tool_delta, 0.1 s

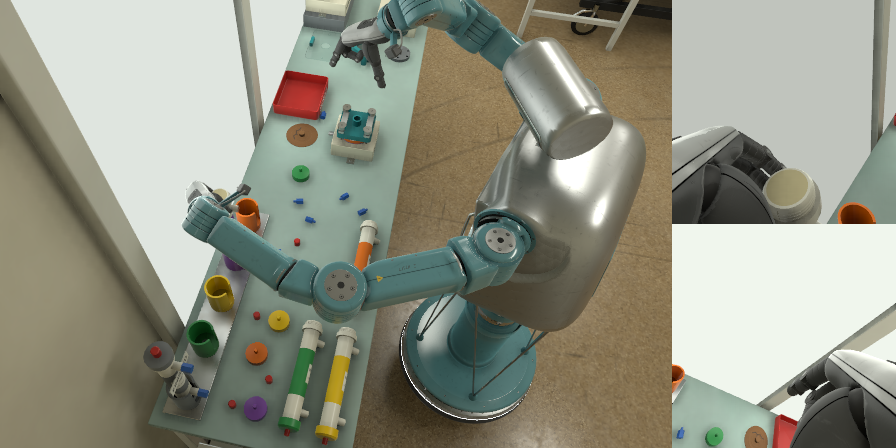R 63 753 881, 0 100 0, -85 0 53, 72, tips 15 -12 123, 16 105 124, 6 44 74. L -235 982 702, 28 88 39, 77 3 -64, 31, tips 15 -22 124, 22 -71 125, 3 -67 125. Base. Camera 1254, 2 83 55, 100 -3 0

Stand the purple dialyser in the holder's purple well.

R500500500t500500500i500500500m500500500 L491501516500500500485t502468489i499520494m501514494 B500500500
